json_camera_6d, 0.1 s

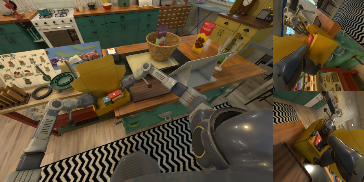R -84 -19 730, -35 36 86, -81 34 -47, 27, tips 15 25 124, 23 67 125, 6 67 125, -10 40 66, -22 39 59. L -313 93 710, 0 21 98, -92 39 -9, 4, tips 11 -37 121, 20 -56 124, 4 -55 126, -13 -55 122, -29 -56 110. Base. Head -17 51. Camera 637, 0 -62 -78
{"right": {"position": [-0.084, -0.019, 0.730], "rotation": [0.461, 0.869, -0.178, -0.815, 0.335, -0.473], "gripper": 0.027, "thumb": [0.015, 0.025, 0.124], "index": [0.023, 0.067, 0.125], "middle": [0.006, 0.067, 0.125], "ring": [-0.010, 0.040, 0.066], "little": [-0.022, 0.039, 0.059]}, "left": {"position": [-0.313, 0.093, 0.710], "rotation": [0.402, 0.895, -0.191, -0.916, 0.392, -0.089], "gripper": 0.004, "thumb": [0.011, -0.037, 0.121], "index": [0.020, -0.056, 0.124], "middle": [0.004, -0.055, 0.126], "ring": [-0.013, -0.055, 0.122], "little": [-0.029, -0.056, 0.110]}, "base": [0.000, 0.000, 0.000], "head": [-0.293, 0.896]}

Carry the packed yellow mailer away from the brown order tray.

{"right": {"position": [-0.084, -0.011, 0.740], "rotation": [0.461, 0.869, -0.178, -0.815, 0.336, -0.473], "gripper": 0.027, "thumb": [0.015, 0.026, 0.125], "index": [0.023, 0.068, 0.126], "middle": [0.006, 0.068, 0.126], "ring": [-0.010, 0.040, 0.066], "little": [-0.021, 0.039, 0.059]}, "left": {"position": [-0.313, 0.093, 0.709], "rotation": [0.403, 0.895, -0.191, -0.915, 0.394, -0.086], "gripper": 0.000, "thumb": [0.011, -0.058, 0.112], "index": [0.020, -0.043, 0.118], "middle": [0.005, -0.048, 0.123], "ring": [-0.012, -0.051, 0.120], "little": [-0.029, -0.055, 0.109]}, "base": [0.000, 0.000, 0.000], "head": [-0.293, 0.895]}
